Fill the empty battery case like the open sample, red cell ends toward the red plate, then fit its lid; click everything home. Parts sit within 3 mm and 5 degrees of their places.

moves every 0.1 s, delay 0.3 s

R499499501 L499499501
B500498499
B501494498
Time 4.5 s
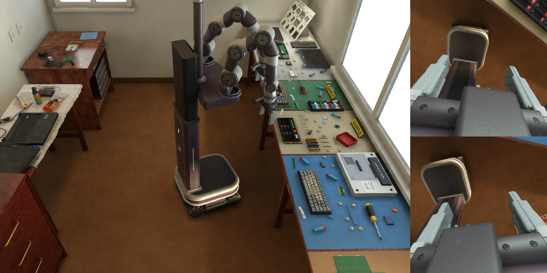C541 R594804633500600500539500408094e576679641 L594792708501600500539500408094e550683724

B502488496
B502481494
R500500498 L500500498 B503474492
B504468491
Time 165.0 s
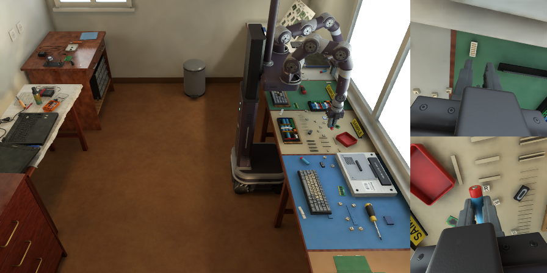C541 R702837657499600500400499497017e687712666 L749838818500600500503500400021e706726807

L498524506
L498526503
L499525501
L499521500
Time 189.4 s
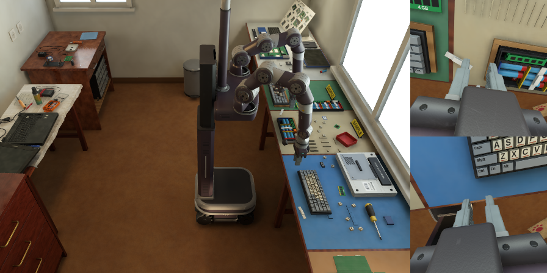C541 R634838574500600501498501400024e614714586 L651838713500600500501500400029e630714713

R499499434499538500500
R499500434500539500500
R500502435500539500500
R500506437499537500500
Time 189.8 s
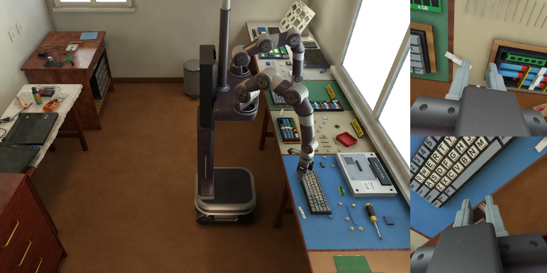C541 R633838547500600501445501416024e609720571 L651838713500600500501500400029e630714713

R499510442499534500500
R498514460499524500500
R499515479499513500500
R499510492498505500500
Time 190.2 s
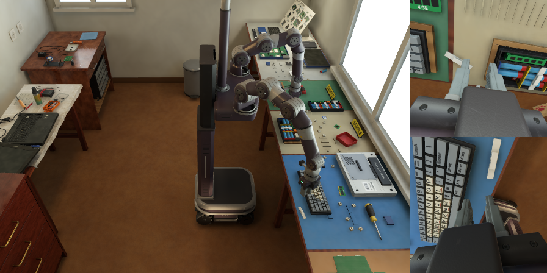C541 R633839520500600501409501457024e605731558 L651838713500600501501501400029e630714713

hold
hold
L499499501
hold
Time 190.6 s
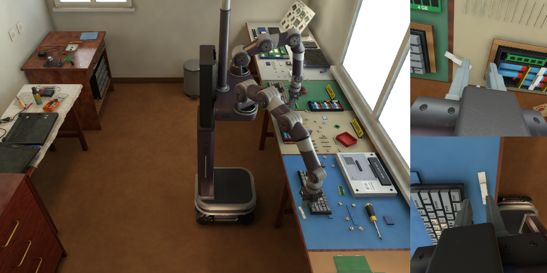C541 R633845508500600501402500480024e604743553 L651838713500600501501501400029e630714713

hold
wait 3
R494503502500501500500
R490510502
R491517501
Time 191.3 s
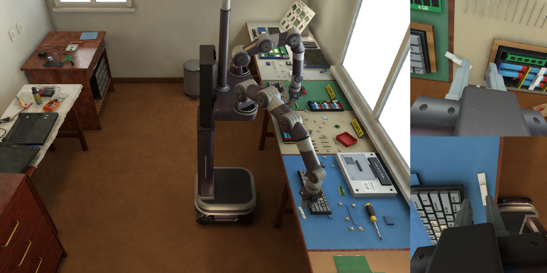C541 R633845508500600500402500480024e604743553 L651838713500600501501501400029e630714713

R495522501
R498520501
R499516501
R499507500
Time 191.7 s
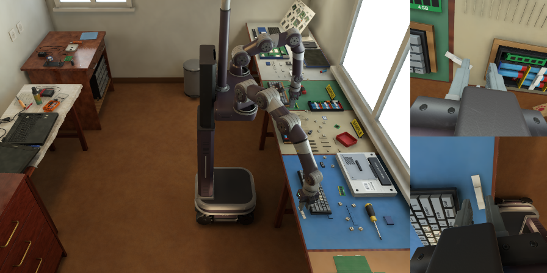C541 R630850508500600500402500481024e602746553 L651838713500600501501501400029e630714713

R499502501
hold
hold
R499501501
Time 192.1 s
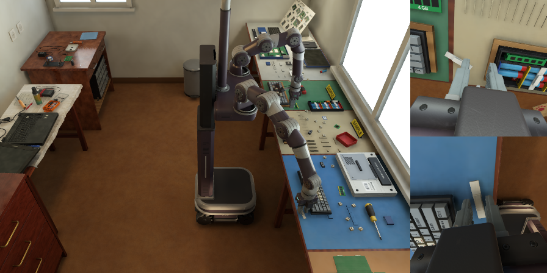C541 R630856508500600500402500481024e602753553 L651838713500600501501501400029e630714713

R499504501
hold
R500500501500500499476
hold
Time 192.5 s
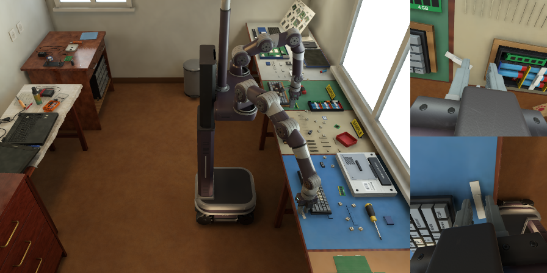C541 R630857508500600500402500481024e602753553 L651838713500600501501501400029e630714713

R499499501
hold
R499498501
R499490501
R499479502
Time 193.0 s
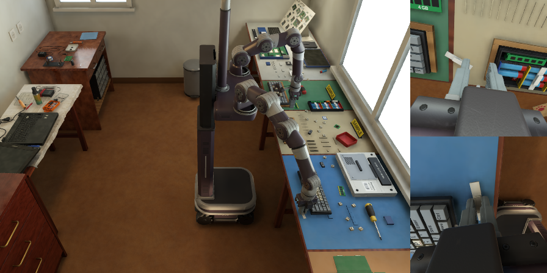C541 R630858508500600500402500481011e602754553 L651838713500600501501501400029e630714713

R499463506500498501500
R499452513500496501500
R501456531501492500500
R502470550501487500500
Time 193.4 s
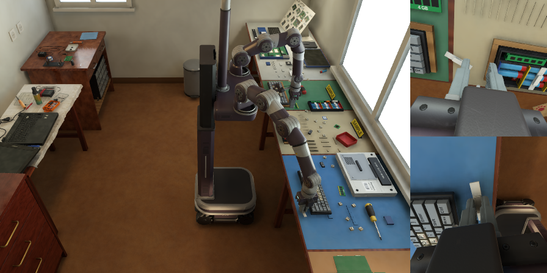C541 R630853509501600500402500480011e602750553 L651838713500600501501501400029e630714713

R502484561501484501500
R502494564501483501500
R502499565501482500500
R503499566501482500500
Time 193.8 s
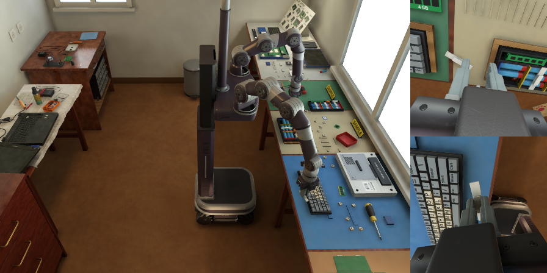C541 R631837523501600499406500467011e604728558 L651838713500600501501501400029e630714713

R503499566501482500500
R502499565501482500500
R502499565501482500500
R502499565501482500500
